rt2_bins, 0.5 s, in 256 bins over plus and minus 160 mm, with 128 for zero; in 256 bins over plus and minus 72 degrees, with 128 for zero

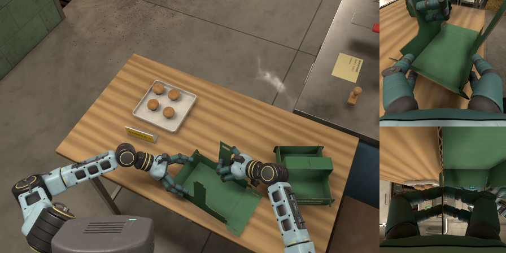R 538 0 88, 10 82 -56, -99 12 0, 0, tips 19 -6 107, 19 6 107, -19 6 107, -19 -6 107. L 444 91 64, 28 -82 -50, -94 -34 3, 104, tips 19 60 131, 19 -60 131, -19 -61 132, -19 60 131. Base. Camera 40 -179 1159, 46 27 -85, 47 -88 -3

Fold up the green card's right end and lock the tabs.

0 128 128 128 128 128 128 255 128 128 128 128 128 128 128 128 128 128 128 128 129 123 127 128 128 117 17 128 128 128 128 128 128 128 128 128 128 127 128 128 128 128
